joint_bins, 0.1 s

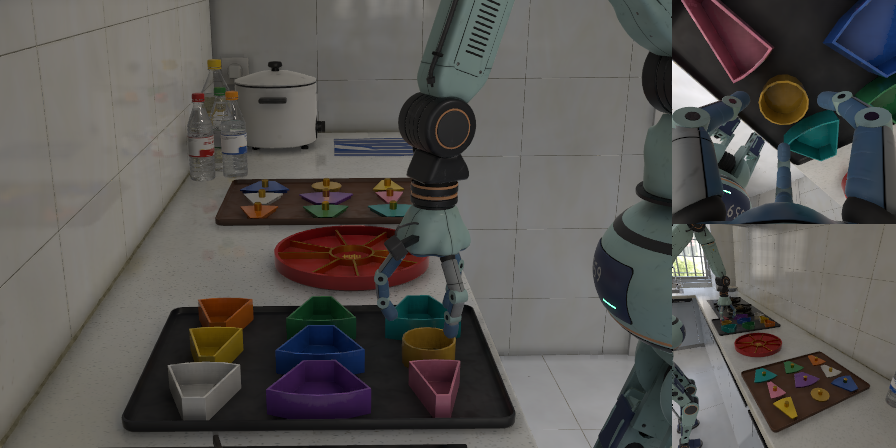R joints -20 33 123 -5 20 91, 376 142 76, 1 0 -100, 39 -92 0, 85, tips 0 -51 146, 43 25 146, -43 25 146. Torso joints 315. Base. Camera 502 1127 514, 0 -95 -30, -100 1 -1

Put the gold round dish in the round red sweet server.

128 133 127 127 124 131 135 128 130 128 126 127 128 130 127 128 128 128 128 128
